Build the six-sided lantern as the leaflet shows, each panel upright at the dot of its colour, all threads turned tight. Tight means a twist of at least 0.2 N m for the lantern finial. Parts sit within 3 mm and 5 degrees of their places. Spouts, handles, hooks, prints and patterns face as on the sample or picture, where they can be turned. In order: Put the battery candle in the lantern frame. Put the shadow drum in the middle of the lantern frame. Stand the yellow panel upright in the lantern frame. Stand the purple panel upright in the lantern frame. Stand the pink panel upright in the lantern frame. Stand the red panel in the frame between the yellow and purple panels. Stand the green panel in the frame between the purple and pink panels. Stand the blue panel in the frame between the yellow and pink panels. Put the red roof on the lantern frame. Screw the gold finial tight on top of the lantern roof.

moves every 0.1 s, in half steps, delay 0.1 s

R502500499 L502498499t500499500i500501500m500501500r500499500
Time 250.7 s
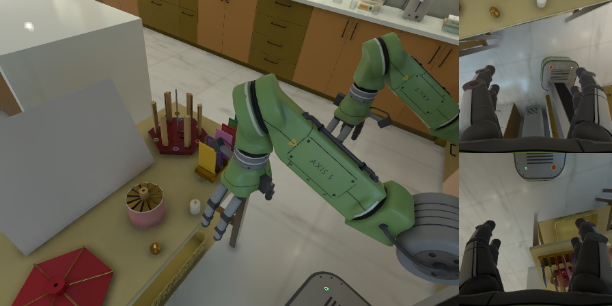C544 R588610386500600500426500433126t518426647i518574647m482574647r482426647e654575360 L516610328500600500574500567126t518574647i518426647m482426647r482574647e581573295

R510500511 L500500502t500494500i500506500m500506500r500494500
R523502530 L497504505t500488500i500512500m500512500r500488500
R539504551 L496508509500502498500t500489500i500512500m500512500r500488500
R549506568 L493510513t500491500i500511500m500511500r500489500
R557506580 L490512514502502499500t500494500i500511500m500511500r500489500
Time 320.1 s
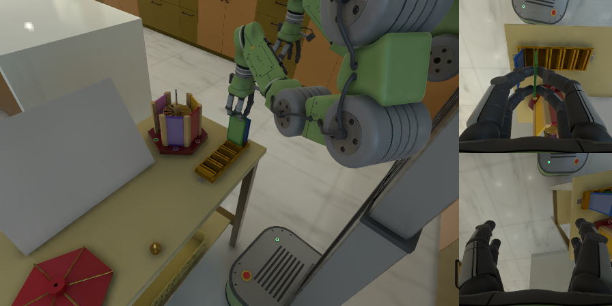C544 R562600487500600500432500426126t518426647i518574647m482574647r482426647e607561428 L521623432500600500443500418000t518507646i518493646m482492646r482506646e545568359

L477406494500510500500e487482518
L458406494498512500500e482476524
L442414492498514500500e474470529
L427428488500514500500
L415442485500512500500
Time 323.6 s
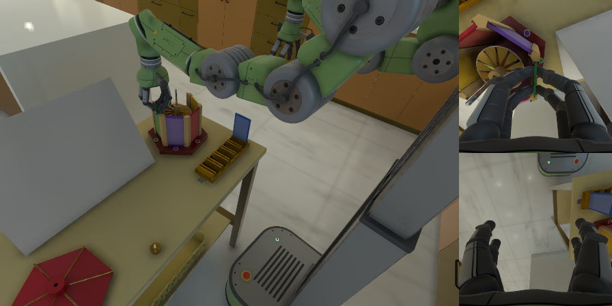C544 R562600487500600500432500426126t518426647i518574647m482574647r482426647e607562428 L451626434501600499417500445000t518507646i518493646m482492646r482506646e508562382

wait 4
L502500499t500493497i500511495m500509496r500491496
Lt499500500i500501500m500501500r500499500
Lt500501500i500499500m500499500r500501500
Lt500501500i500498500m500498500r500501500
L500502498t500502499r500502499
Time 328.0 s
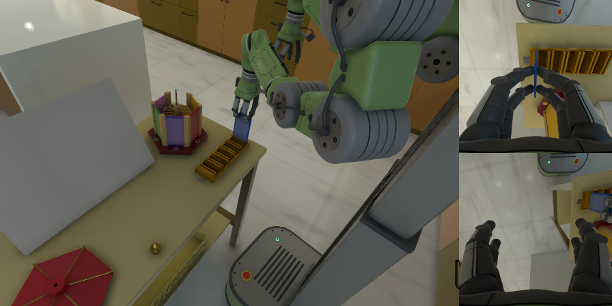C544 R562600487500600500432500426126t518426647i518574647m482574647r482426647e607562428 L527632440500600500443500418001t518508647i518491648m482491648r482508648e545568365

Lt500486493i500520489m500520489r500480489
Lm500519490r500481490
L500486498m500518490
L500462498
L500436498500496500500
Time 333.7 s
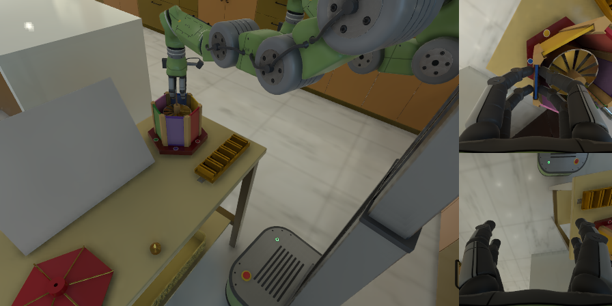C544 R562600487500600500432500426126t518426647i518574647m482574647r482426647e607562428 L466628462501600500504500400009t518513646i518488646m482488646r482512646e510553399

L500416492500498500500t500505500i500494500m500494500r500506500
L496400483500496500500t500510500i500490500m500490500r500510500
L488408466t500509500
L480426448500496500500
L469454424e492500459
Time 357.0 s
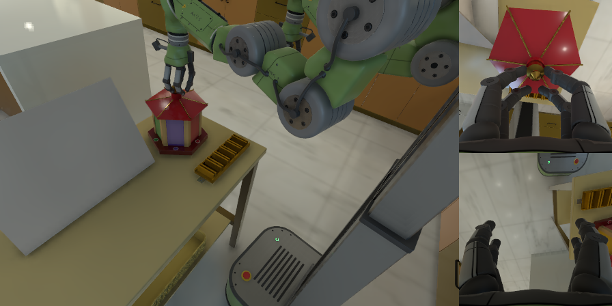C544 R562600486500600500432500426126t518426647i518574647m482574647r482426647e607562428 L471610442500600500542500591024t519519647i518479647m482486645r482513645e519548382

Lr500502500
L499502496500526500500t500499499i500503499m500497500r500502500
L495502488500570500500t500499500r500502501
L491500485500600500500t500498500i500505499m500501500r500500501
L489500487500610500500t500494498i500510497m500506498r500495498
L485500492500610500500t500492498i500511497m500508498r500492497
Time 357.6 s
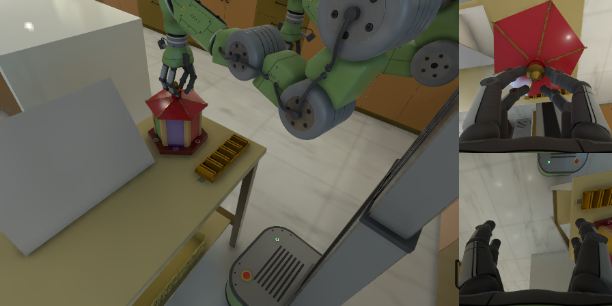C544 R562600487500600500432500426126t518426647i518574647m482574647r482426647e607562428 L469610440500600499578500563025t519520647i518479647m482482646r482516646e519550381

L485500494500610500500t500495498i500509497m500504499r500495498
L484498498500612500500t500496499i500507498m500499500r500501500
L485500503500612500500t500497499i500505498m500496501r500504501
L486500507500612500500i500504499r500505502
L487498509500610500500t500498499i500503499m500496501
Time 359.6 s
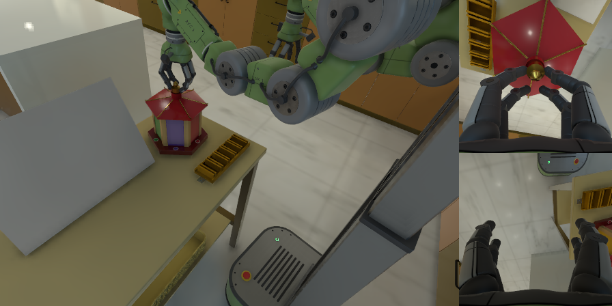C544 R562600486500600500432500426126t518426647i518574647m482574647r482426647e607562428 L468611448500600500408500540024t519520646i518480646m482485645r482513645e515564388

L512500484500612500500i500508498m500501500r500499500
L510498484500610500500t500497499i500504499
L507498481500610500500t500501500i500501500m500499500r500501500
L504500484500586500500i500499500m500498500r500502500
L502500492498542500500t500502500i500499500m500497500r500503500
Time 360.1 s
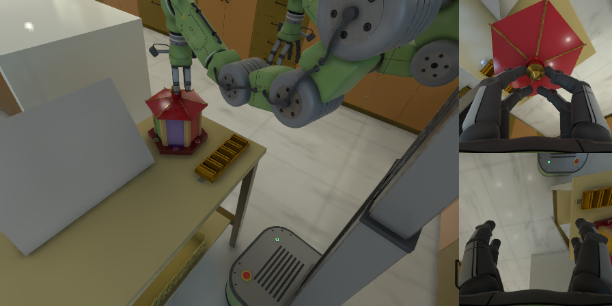C544 R562600486500600500432500426126t518426647i518574647m482574647r482426647e607562428 L471611444500600500490500599025t519520646i518479647m482488644r482510644e517569385

Lt500502500i500498500m500496501r500504501
L500498498500500500500t500503500i500498500m500496501r500504501
Lt500503500i500496499m500492501r500509501
Li500497500m500491502r500510502
L500496500500482500500t500502500i500498500
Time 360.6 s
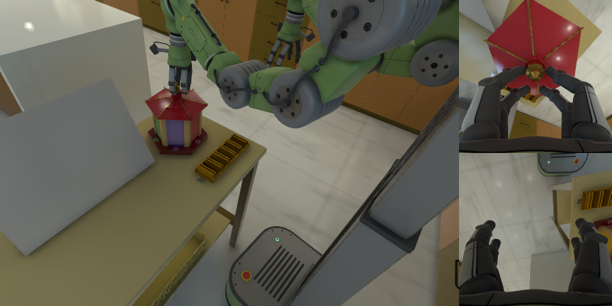C544 R562600487500600500432500426126t518426647i518574647m482574647r482426647e607562428 L471611443500600500508500600032t519524647i518476647m482483645r482516645e517570385

L498492508500438500500m500495501r500505501
L495490513500402500500r500503501
L494494515500390500500
L493498513500388500500
L489498510501388502500
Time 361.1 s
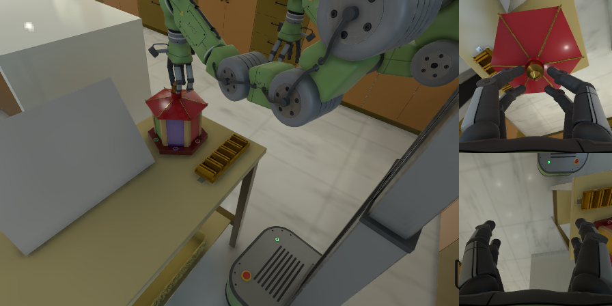C544 R562600487500600500432500426126t518426647i518574647m482574647r482426647e607562428 L470610446501600499448501585036t519526647i518474647m482475646r482525647e516565387

L486498507501388502500
L485498503500388500500
L484498498500386500500
L484498496502388500500e489486502
L485498492502388500500e492490500
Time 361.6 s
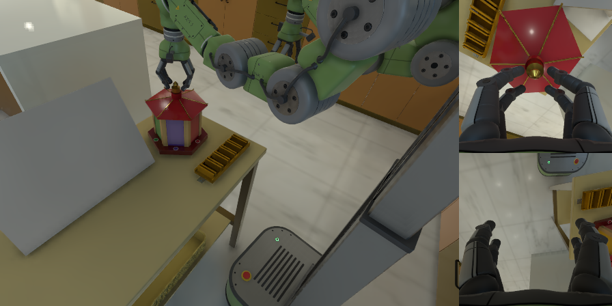C544 R562600487500600500432500426126t518426647i518574647m482574647r482426647e607562428 L466610448500600499400500494036t519526647i518474647m482475646r482525647e514559389

L486498488500388500500
L489498487500388500500
L494500484500388500500
L496498483500388500500
L498498481500388500500
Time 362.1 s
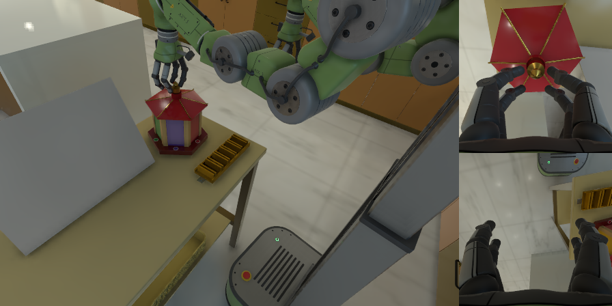C544 R562600487500600500432500426126t518426647i518574647m482574647r482426647e607562428 L462610446500600500457500410036t519526647i518474647m482475646r482525647e512555387

L501498480500388500500
L507500481500388500500
L508498483500388500500e509494488
L512498484500388500500e509506490
L515498487500386500500
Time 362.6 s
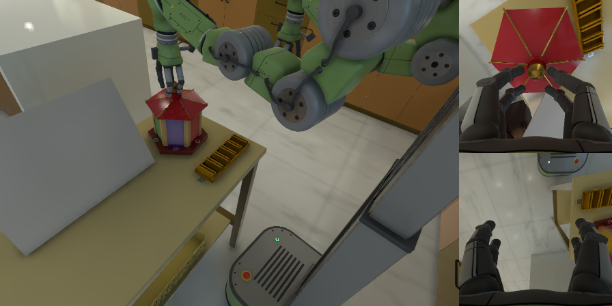C544 R562600486500600500432500426126t518426647i518574647m482574647r482426647e607562428 L463610441500600500559500419036t519526647i518474647m482475646r482525647e514551383

L517500490500386500500e510502492
L518500494500388500500e510502494
L517498498500388500500e509504498
L518498502500388500500e508500500
L517500504500388500500e505502503
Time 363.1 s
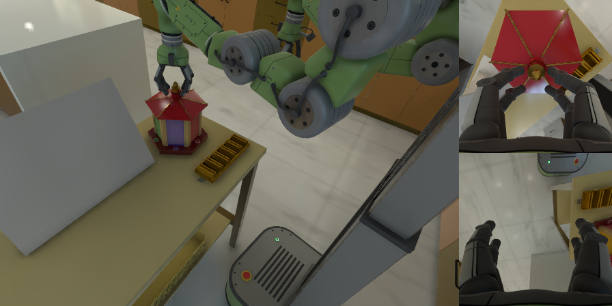C544 R562600486500600500432500426126t518426647i518574647m482574647r482426647e607562428 L467610439500600500599500513036t519526647i518474647m482475646r482525647e517552381

L515498508500388500500t500495500i500504500m500504500r500495500
L512498509500388500500i500505500e502496509
L510498511500404500500t500495500i500505500m500504500r500494500e500500508
L507500506500450500500t500499500i500502500m500501500r500499500
L501500496500504500500t500496499i500505498m500505499r500494498
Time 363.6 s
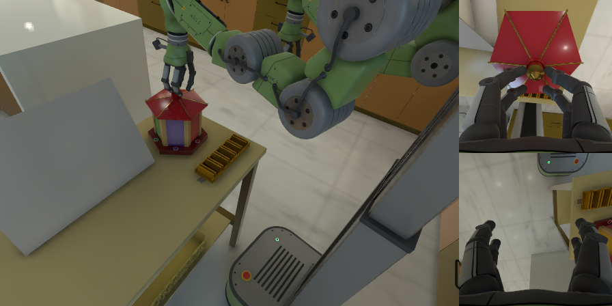C544 R562600487500600500432500426126t518426647i518574647m482574647r482426647e607563428 L470610442500600500541500591027t519521647i518478647m482478646r482521647e519552382

L497500489500560500500t500496499i500507498m500506499r500493498
L493500486500598500500t500495499i500508498r500493498
L489500485500612500500m500504499
L486500488500612500500m500503499
L485500492500612500500t499495498
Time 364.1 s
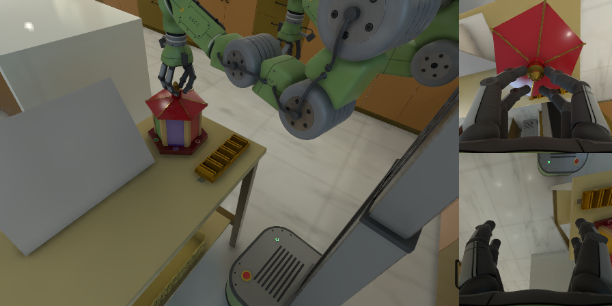C544 R562600486500600500432500426126t518426647i518574647m482574647r482426647e607563428 L469610440500600500583501555024t519520647i518480646m482484645r482513645e518554381

L485500494500612500500r500499500
L484500498500614500500
L483500502500614500500
L485500504500612500500
L486500507500612500500
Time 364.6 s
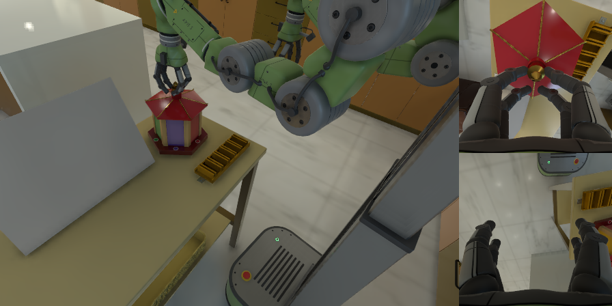C544 R563600487500600500432500426126t518426647i518574647m482574647r482426647e607563428 L464610440500600500588500452024t518520646i518481646m482486645r482512645e515558382

L489500512500612500500
L491500512500612500500
L495500513500612500500
L499500514501612502500
L503498515501612502500
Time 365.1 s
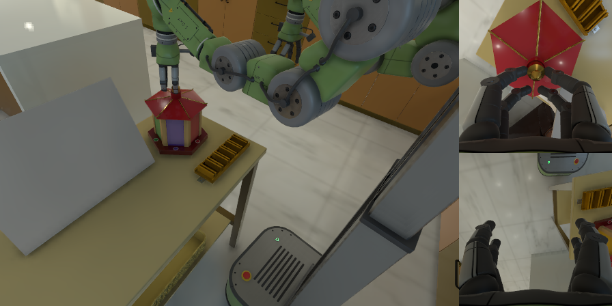C544 R563600487500600500432500426126t518426647i518574647m482574647r482426647e607563429 L462610444501600500501500400024t518520646i518480646m482486645r482512645e512560386

L507498514500612500500
L511498513500612500500
L514498512500612500500
L517498508500612500500
L517498504502612500500
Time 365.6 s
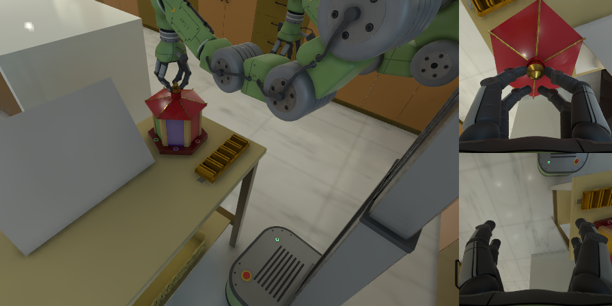C544 R562600486500600500432500426126t518426647i518574647m482574647r482426647e607563428 L464610447500600499413500451024t518519646i518480646m482486645r482512645e512562389

L518498500502612500500
L517498496500614500500
L518500492500614500500
L515498489500612500500
L514498487500612500500
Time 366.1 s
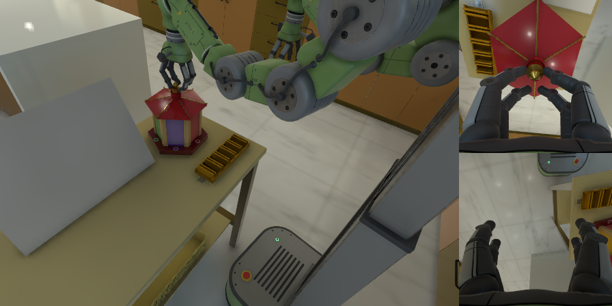C544 R562600487500600500432500426126t518426647i518574647m482574647r482426647e607562428 L469610447500600500416500554024t518519646i518479647m482486645r482512645e515567388

L510498484500614500500t500497500i499505499
L506498483500612500500t500499500i500501500
L504500484500594500500t500501500i500499500m500499500r500501500
L502500490500550500500t500502500i500499500m500498500r500502500
Lt500502499i500498499m500497500r500503500
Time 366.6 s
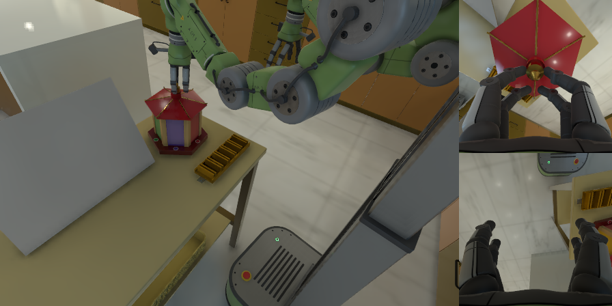C544 R562600486500600500432500426126t518426647i518574647m482574647r482426647e607562428 L471610444500600500501500600026t518520647i518478647m482486645r482512645e516572386

Lt500503499i500497499m500496500r500504500
L500498498500500500500t500504500i500496500m500493501r500509501
Li500498500m500493501r500509501
Lm500494502r500508502
L502498500500482500500m500496501r500505501
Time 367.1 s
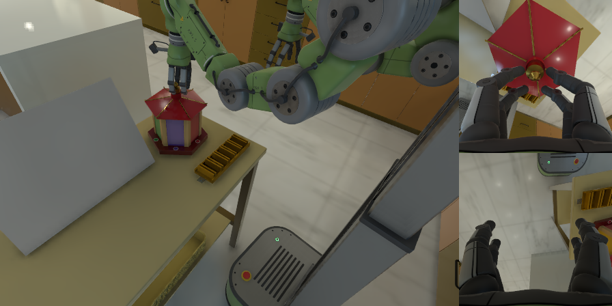C544 R562600487500600500432500426126t518426647i518574647m482574647r482426647e607563428 L471610443500600500508500600034t518525646i518474646m482479645r482520645e516572386

L501496506500438500500m500497501
L499494512500402500500
L497496514500390500500r500501500
L493498513502388500500
L489498510502386500500
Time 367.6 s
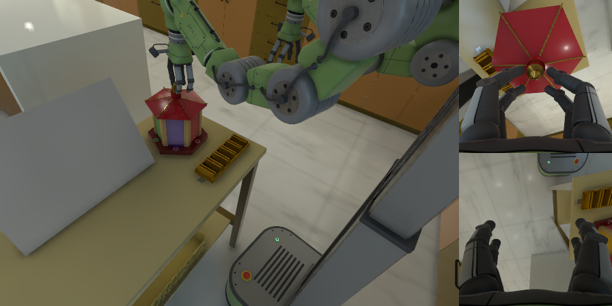C544 R562600487500600500432500426126t518426647i518574647m482574647r482426647e607563428 L470610446500600499448501585034t518525646i518475646m482475647r482525646e516568388

L486498505500388500500
L485498503500388500500
L484498500502388500500
L484498496502388500500
L485498492500388500500
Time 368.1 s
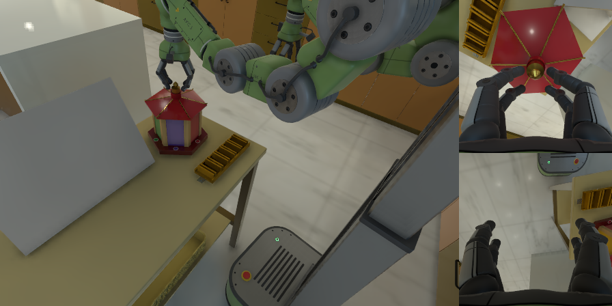C544 R562600487500600500432500426126t518426647i518574647m482574647r482426647e607563428 L466610448500600500400500494035t518525646i518475646m482475647r482525646e513562389

L488498489500388500500
L489498487500388500500
L492500484500388500500
L494498482500388500500
L498498481500388500500
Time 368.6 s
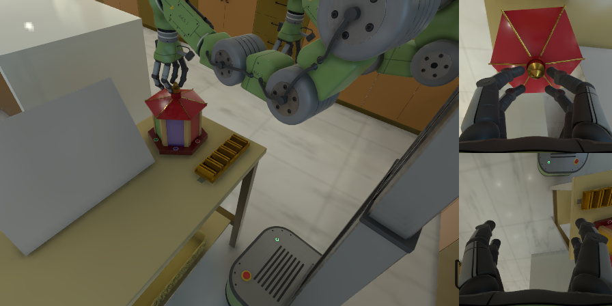C544 R562600487500600500432500426126t518426647i518574647m482574647r482426647e607562428 L462610446500600500457500410035t518525646i518475646m482475647r482525646e512557387

L503498480500388500500
L507498481500388500500
L508498483500388500500
L512500484500388500500
L514498487500388500500
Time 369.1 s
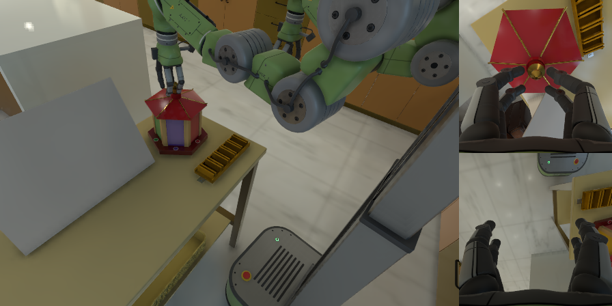C544 R562600486500600500432500426126t518426647i518574647m482574647r482426647e607562428 L463610441500600500559500419035t518525646i518475646m482475647r482525646e514552383

L517498490500388500500
L518498494500388500500
L519500498500388500500
L518498502500388500500
L517498504500388500500
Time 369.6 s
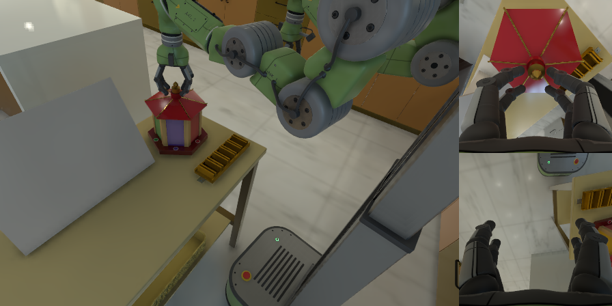C544 R562600486500600500432500426126t518426647i518574647m482574647r482426647e607562428 L467610439500600500599500514035t518525646i518475646m482475647r482525646e518547381

L515498508500386500500t500496500i500504500m500505500r500496500
L512498509500388500500
L510500511500406500500t500496500i500504500m500505500r500495500
L507500506500448500500t500496500i500504500m500504500r500496500
L501500496500504500500t500497499i500504499m500505499r500496499
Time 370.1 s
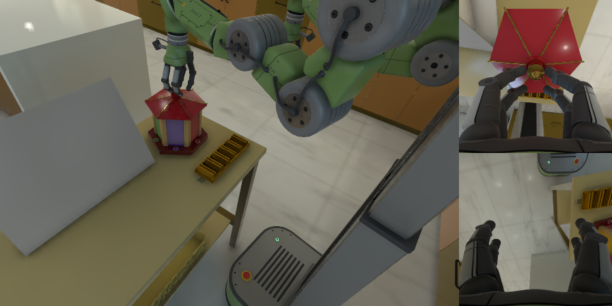C544 R562600487500600500432500426126t518426647i518574647m482574647r482426647e607563428 L470610442500600499541500591027t518521646i518478646m482479647r482522646e519545382

L497500489500562500500t500496499i500506498m500506498r500495498
L493500486500598500500i500506498
L489500485502610500500t500495499i500507499m500504499r500496499
L486500488500612500500
L483500492500614500500
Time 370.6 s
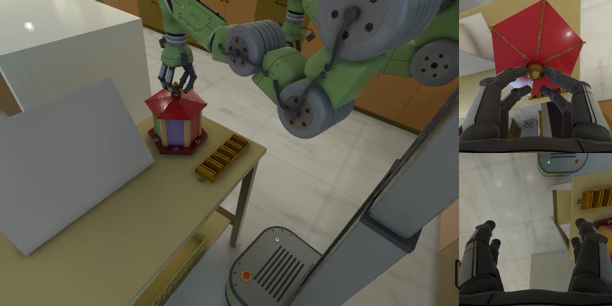C544 R562600487500600500432500426126t518426647i518574647m482574647r482426647e607563428 L469610440500600500583500555024t518520646i518479646m482486645r482516645e519548381

L484500496500612500500i500506498
L484500498500612500500
L483500502500612500500
L486500505500614500500
L487500509500612500500
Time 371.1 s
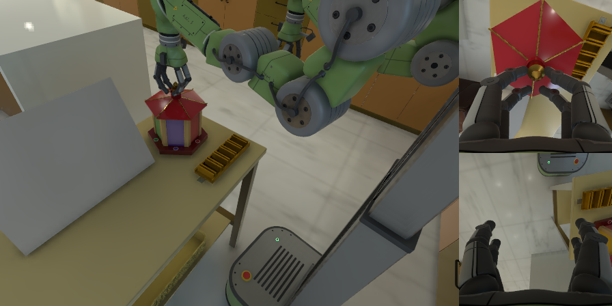C544 R562600487500600500432500426126t518426647i518574647m482574647r482426647e607563428 L464610440500600500588500453024t518520647i518480646m482487645r482514644e515552382

L489500512500612502500
L493500513500612502500
L496498516500612500500
L500498516500612500500
L504500515502612500500
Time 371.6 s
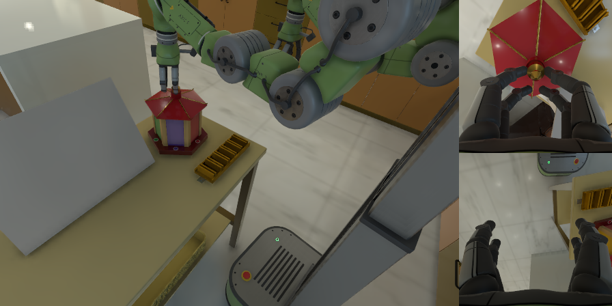C544 R563600487500600500432500426126t518426647i518574647m482574647r482426647e607563428 L462610444500600499501499400024t518520647i518480646m482487645r482514644e513554386

L509498515502612500500
L512498511500612500500
L514498510500612500500
L515498506500612500500
L518498502500612500500
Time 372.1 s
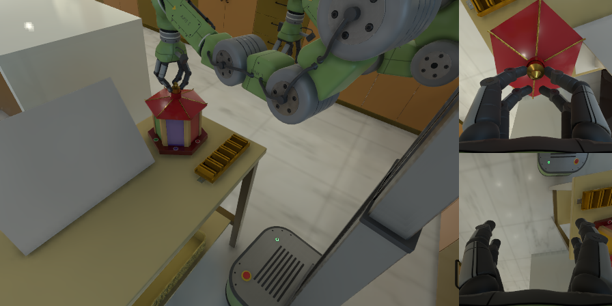C544 R562600487500600500432500426126t518426647i518574647m482574647r482426647e607563428 L464610447500600500413500451024t518520647i518480646m482487645r482514644e513558388

L518498500502612500500
L517498496502612500500
L516498492500614500500
L515500489500614500500i501506499
L514500487500612500500
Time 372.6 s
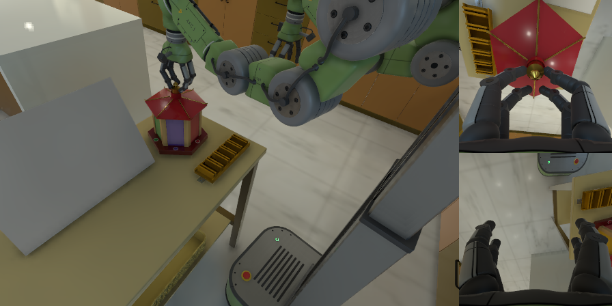C544 R562600486500600500432500426126t518426647i518574647m482574647r482426647e607562428 L469610447500600500415500553024t518519647i518479646m482487645r482514644e515563387

L510498484500612500500t500498499i500504499
L507500481500612500500t500499500i500501500
L504500483500596500500t500501500i500499500m500499500r500501500
L502500490500550500500t500502500i500499500m500498500r500502500
L501498496500514500500t500502500i500498500m500497500r500503500
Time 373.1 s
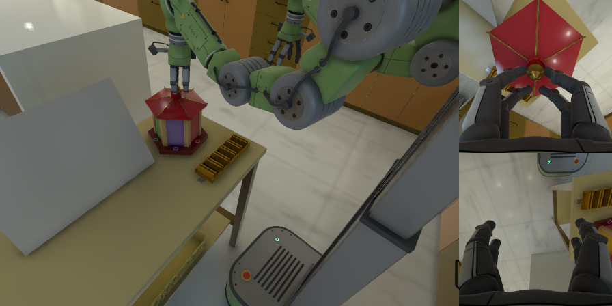C544 R562600487500600500432500426126t518426647i518574647m482574647r482426647e607563428 L471610444500600500502500600026t518520647i518478647m482487645r482514644e517569385

L500498498t500503500i500498500m500496500r500504500
Lt500504500i500495500m500492501r500507501
Li500497500m500491502r500507502
L500498498500492500500i500499500r500506502
L499496504500452500500m500495501r500504501
